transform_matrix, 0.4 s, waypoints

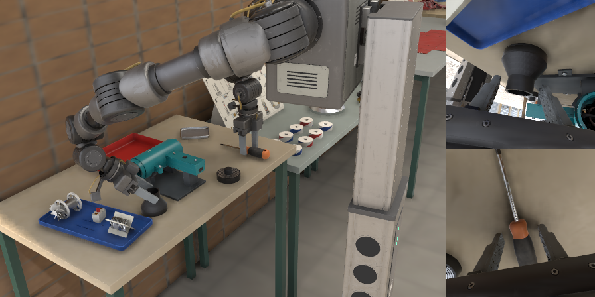R 359 -227 24, -1 0 -100, -20 -98 0, 56. L 475 201 57, -50 -50 -70, 71 -71 0, 64. Base. Camera -284 1199 791, 42 -80 -44, -90 -44 -4
right matrix: 0.979 -0.202 -0.008 0.359 -0.201 -0.979 0.002 -0.227 -0.009 0.000 -1.000 0.024; gripper: 0.056
left matrix: 0.495 0.709 -0.503 0.475 0.498 -0.706 -0.504 0.201 -0.713 -0.001 -0.702 0.057; gripper: 0.064
base: 0.000 0.000 0.000

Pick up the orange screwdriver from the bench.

right matrix: 0.980 -0.198 -0.013 0.358 -0.198 -0.980 0.007 -0.227 -0.014 -0.005 -1.000 0.015
left matrix: 0.507 0.704 -0.497 0.474 0.492 -0.710 -0.504 0.202 -0.708 0.011 -0.706 0.058
base: 0.000 0.000 0.001
